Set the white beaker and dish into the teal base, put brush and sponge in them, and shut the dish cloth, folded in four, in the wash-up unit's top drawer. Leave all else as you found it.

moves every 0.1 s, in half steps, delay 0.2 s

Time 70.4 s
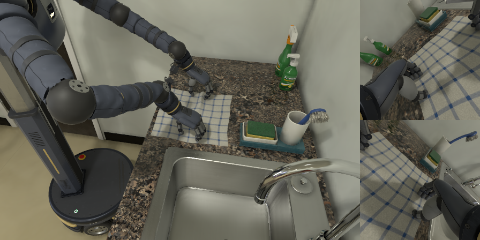C545 R515664401501600500599499488042t514516625i521574626m504572625r488572622l473574609e450579344 L527664456501600499404502529042t514484624i521427626m504428625r488426622l472410609e442598512

Ri500494500m500495500r500495500l500495500 Li500506500m500505500r500506500
Rt501506500i500493500m500495500r500495500l500495500 L502514502502500500500t501500501i500506500m500505500r500506500
Rt501507500i500493500m500495500r500495500l500495500 Li500506500m500505500r500506500
Rt501507500i500493500m500495500r500495500l500495500 Li500506500m500505500r500506500
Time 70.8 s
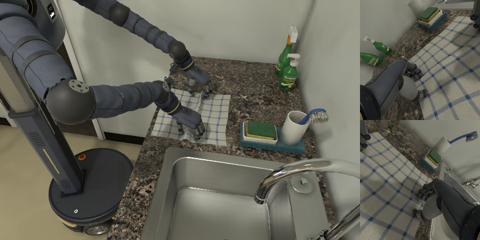C545 R515664401501600500599499488033t514518625i521567626m504566625r488566622l472568609e450579344 L527664456502600499404502529034t514483624i521434626m504434625r488434622l472410609e442598512

Rt501507500i500493500m500495500r500495500l500495500 Lt501501500i500506500m500505500r500506499
Rt501508500i500493500m500495500r500495500l500495500 Li500506500m500505500r500506499
Rt501508500i500493500m500495500r500495500l500495500 Li500507500m500505500r500506500
Rt501509499i500492499m500495500r500495500l500494500 Li500507499m500505500
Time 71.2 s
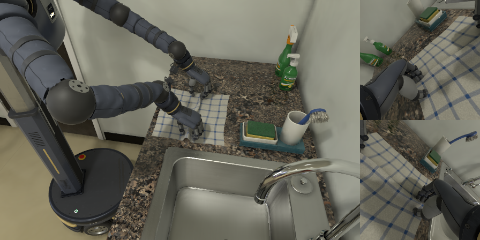C545 R515664401502600500599498488022t514522625i521559626m504560626r488560622l472562609e450579344 L527664456502600500404502529028t514483624i521440626m504440625r488441622l472410609e442598512

Rt501509500i500492499m500495500r500495500l500494500 Li500507499m500505500r500505500
Rt501508499i500493498m500494499r500494500l500494500 Li500506499m500505500r500506500
Rt501507500m500495500r500494500l500494500 Li500505499m500505500
Rt501502499m500495500r500494500l501495500 Li500505499m500505500r500505500
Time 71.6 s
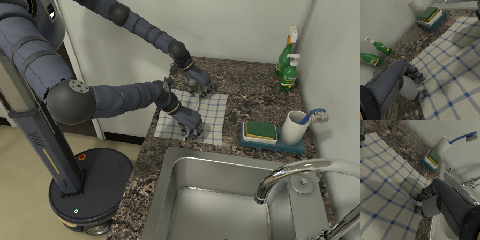C545 R515664401502600500599498489008t514529625i521551626m504553626r488554622l472555609e450579344 L527664456502600499404502529021t515483624i521448625m504447625r488447622l472410609e442598512

Rt501503500i500499500m499500500 Lt501497500i500501500m499500500
Rt502514496i499494497m500498498 Lt501486498i499504498m500501498
Rt503525492i498489495m500496497 Lt502474495i499510496m500504498l500501500
Rt504530488i498485493m501494497 Lt503468492i498514494m501507497
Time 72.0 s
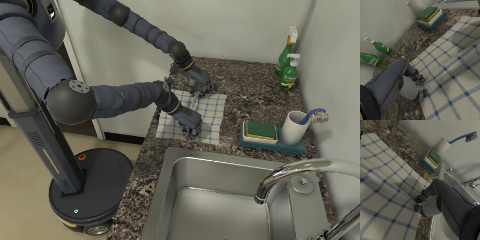C545 R516664401502600500599498488002t514531625i521547625m504549625r488547622l473549610e450579344 L527664456501600500404502529016t515482624i521452625m504451625r488453622l472410609e442598512

Rm501494497 Li499510495m501507498l500501500
Ri501484492 Lt503476492m501507498l500502501
Rt504528488 Lt503476491
Rm500493496 Lt503475491
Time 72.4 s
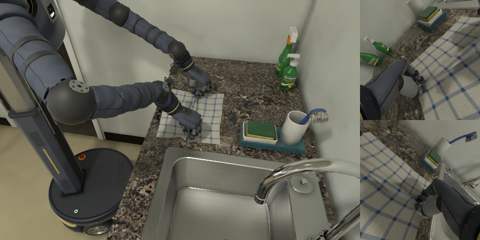C545 R515664401502600500599498488000t515535624i520547625m504549625r488547622l473549610e450579344 L527664456502600500404502529000t515470623i521456623m505455624r488453622l472411609e442598512

Li499513494l501499500
Lm498505497
hold
hold
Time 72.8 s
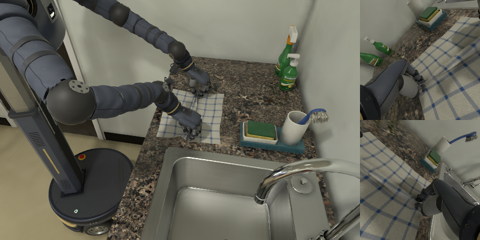C545 R515664401502600500599498489000t515536624i521548625m503549625r488547622l473549610e450580344 L527664456502600500404502529000t515470623i520456624m507456624r488454622l472412610e442598512

R502496498 L502496502t503475491
R502476498 L504476502e512480519
R508454499i498483492 L508454501498500498500e521462530
R508440497500500496500 L508440501498500496500e521458528
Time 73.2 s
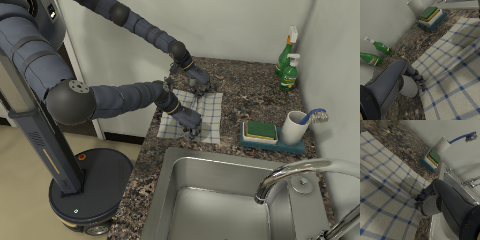C545 R516663400502600500599498488000t515537624i521549625m503548624r488547622l473549610e450579343 L527663456501600500404501529000t515469623i520455624m504456624r488454622l473412610e442599513

R518434496499500492500 L518434498497500492500e523456516
R535434493497498488500 L533432495495500487500e522456506
R549436491498498484500 L547436493495498485500e515464495
R557438488498498480500 L553440491496498482500e514474485
